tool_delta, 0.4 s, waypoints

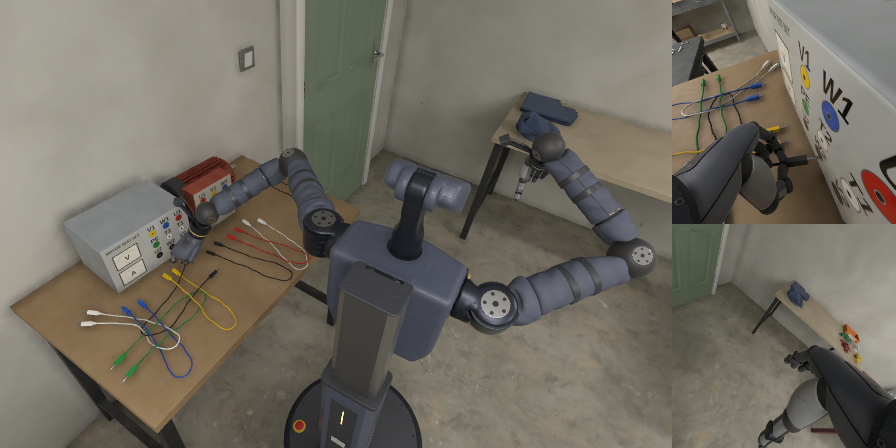R 589 711 963, 0 100 0, 49 0 87, 96, tips 15 -12 123, 21 106 124, 4 106 125, -13 107 122, -28 104 102. L -449 1075 959, -21 91 36, 51 -21 83, 0, tips 16 -38 105, 20 -53 108, 6 -45 63, -10 -43 56, -22 -42 51. Base. Camera 1107, 4 68 73, 100 -7 0

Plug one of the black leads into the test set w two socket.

R500500500t500500500 L474497488500500500500t502495498i500507496m500500500r500500500l501501501 B500500500
